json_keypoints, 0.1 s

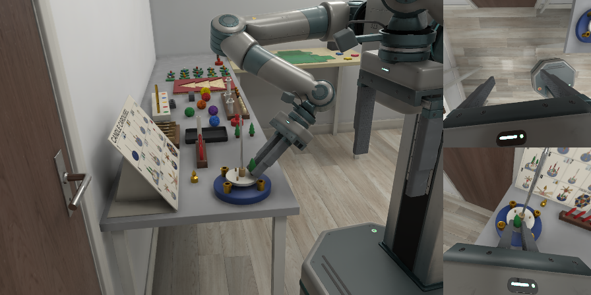R 504 46 61, 72 6 -69, 11 -99 3, 21. L 414 442 259, 0 0 -100, 0 -100 0, 128. Base. Camera 766 892 541, -18 -89 -42, -97 22 -4
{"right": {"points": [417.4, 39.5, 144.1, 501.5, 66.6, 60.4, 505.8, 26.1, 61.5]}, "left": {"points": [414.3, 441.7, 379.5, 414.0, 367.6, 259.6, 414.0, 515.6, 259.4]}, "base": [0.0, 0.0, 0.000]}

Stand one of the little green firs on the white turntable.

{"right": {"points": [416.9, 39.9, 155.3, 502.6, 56.4, 72.3, 504.8, 36.6, 73.0]}, "left": {"points": [414.9, 441.6, 379.7, 414.8, 367.5, 259.7, 414.7, 515.5, 259.6]}, "base": [0.3, 0.1, 0.000]}
